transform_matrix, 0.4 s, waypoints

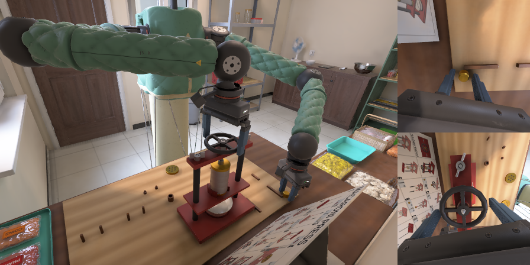R 802 -69 287, 0 0 -100, -92 -40 0, 110. L 833 208 23, 0 0 -100, -100 3 0, 39. Base. Camera 1212 -306 571, -81 33 -49, 36 93 3
right matrix: 0.397 -0.918 -0.002 0.802 -0.918 -0.397 -0.002 -0.069 0.001 0.003 -1.000 0.287; gripper: 0.110
left matrix: -0.032 -0.999 0.001 0.833 -0.999 0.032 0.000 0.208 0.000 -0.001 -1.000 0.023; gripper: 0.039
base: 0.000 0.000 0.000

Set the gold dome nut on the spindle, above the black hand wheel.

right matrix: 0.397 -0.918 -0.003 0.802 -0.918 -0.397 -0.002 -0.069 0.001 0.003 -1.000 0.287
left matrix: -0.032 -0.999 0.000 0.832 -0.999 0.032 0.000 0.207 0.000 0.000 -1.000 0.023; gripper: 0.000
